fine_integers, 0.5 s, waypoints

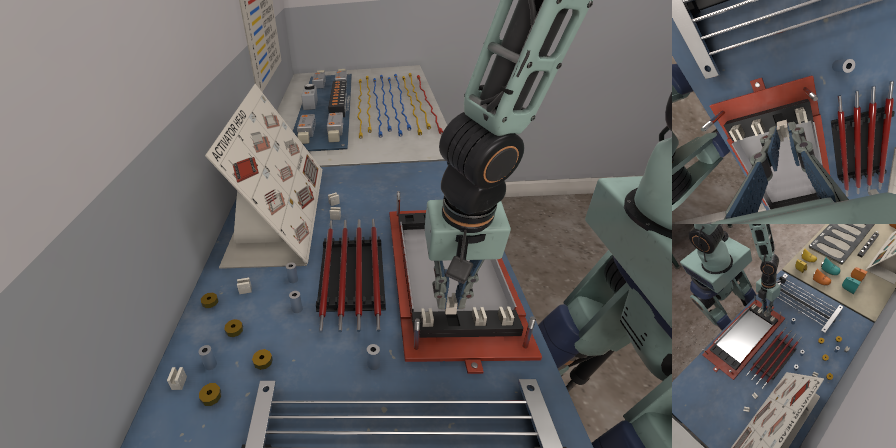R 323 -10 85, 0 -18 -98, 100 -2 0, 16. Base. Camera 451 459 564, 8 -82 -57, -100 -4 -8
32300,-1045,8475,21486,21068,-1938,1613,0,0,0

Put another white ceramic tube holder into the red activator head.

31645,-779,7675,21422,21143,-1911,826,-1,7,-1
